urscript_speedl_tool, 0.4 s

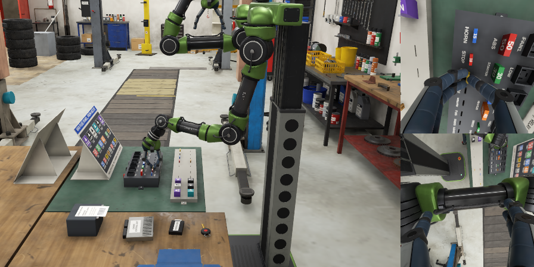R 49 147 2041, 0 100 0, -100 0 -2, 126, tips 0 -75 146, 12 74 147, -12 74 147. L -222 799 1764, 5 100 0, -100 5 -8, 0, tips 0 9 144, 12 -7 146, -12 -7 146. Base. Camera 1647, 1 33 94, 100 -2 0

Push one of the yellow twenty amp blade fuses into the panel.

speedl(in_tool([0.000, -0.001, 0.000, 0.00, 0.00, 0.00]), a=5) # right
rq_move(0) # right
set_thumb([0.000, 0.000, 0.000]) # right
set_index([0.000, 0.000, 0.000]) # right
set_middle([0.000, 0.000, 0.000]) # right
speedl(in_tool([-0.013, -0.020, -0.035, 0.00, 0.00, 0.00]), a=5) # left
rq_move(244) # left
set_thumb([0.000, 0.050, 0.021]) # left
set_index([0.000, -0.040, 0.015]) # left
set_middle([0.000, -0.043, 0.016]) # left
set_base([0.000, 0.000, 0.000])
